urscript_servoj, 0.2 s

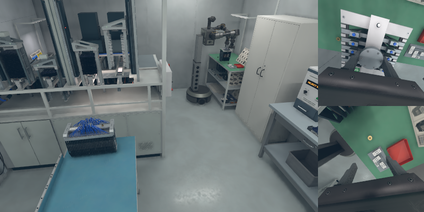R joints 104 23 -120 112 -63 4 -76, 479 -182 253, 0 0 -100, 95 -31 0, 85. L joints 104 9 -113 101 -67 9 1, 496 78 274, 0 0 -100, 0 -100 0, 62. Torso joints 943. Base. Camera -1267 -3736 1252, 8 86 -51, 99 -10 -1
servoj([1.8232, 0.4066, -2.0957, 1.9531, -1.0940, 0.0631, -1.3213]) # right
rq_move(58) # right
servoj([1.8068, 0.1573, -1.9809, 1.7578, -1.1660, 0.1596, 0.0152]) # left
rq_move(111) # left
set_torso([0.943])
set_base([0.000, 0.000, 0.0000])

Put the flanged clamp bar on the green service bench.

servoj([1.8241, 0.4077, -2.0952, 1.9583, -1.0943, 0.0607, -1.3177]) # right
servoj([1.8500, 0.1683, -1.9541, 1.7791, -1.1905, 0.1982, 0.0261]) # left
rq_move(134) # left
